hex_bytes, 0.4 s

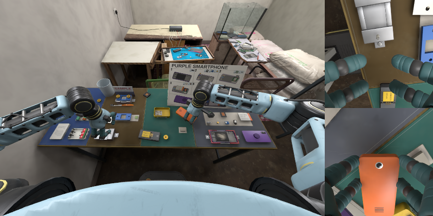R 167 543 312, 0 100 0, -65 0 -76, 47, tips 19 -31 130, 19 32 131, -19 32 131, -19 -31 131. L -262 493 223, 0 100 0, 17 0 99, 26, tips 19 21 109, 19 -21 109, -19 -20 109, -19 21 109. Base. Head 0 55. Camera 594, 0 82 57, 100 0 0

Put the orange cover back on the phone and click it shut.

59AC287F77F87ED539B6B800800800800800800800800800800800800804801802800800800C40800800800800800800800800800800800800800800800800800
